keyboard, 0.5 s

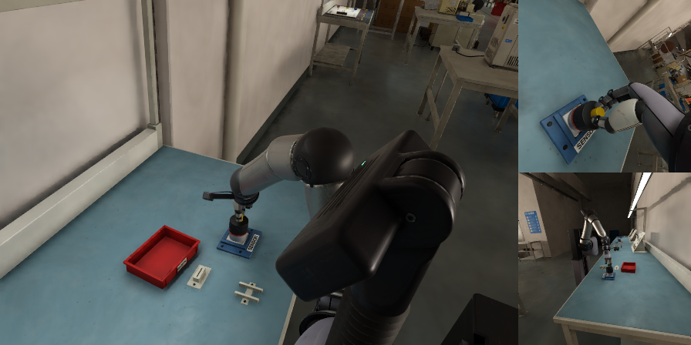R 10 625 743, 0 100 -1, 8 1 100, 10, tips 12 26 104, 21 48 105, 6 49 105, -8 36 47. Base. Camera 1515, 5 54 84, 99 -10 0

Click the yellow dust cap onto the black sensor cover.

> f3 x10 thumb 1 1 0
